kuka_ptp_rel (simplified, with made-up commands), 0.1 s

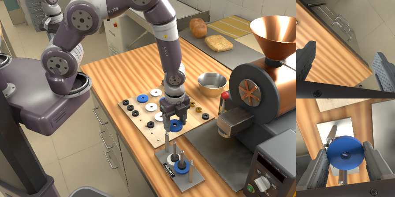R joints 64 38 21 111 3 10 58, 207 -489 167, 1 1 -100, 81 -58 0, 57. L joints -18 4 26 119 0 31 18, 335 100 316, 0 0 -100, 0 100 0, 94. Torso joints 935. Base. Camera -425 -744 847, 68 38 -63, 44 -89 -7

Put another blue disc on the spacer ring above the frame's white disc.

R: PTP_REL {A1 2.51, A2 2.42, A3 -2.83, A4 1.29, A5 0.08, A6 -0.67, A7 -2.63}
R: GRIP(47.0)
L: PTP_REL {A1 0.06, A2 -0.93, A3 2.30, A4 -1.27, A5 0.02, A6 -0.11, A7 -0.08}
SET_torso({t1 2.8})
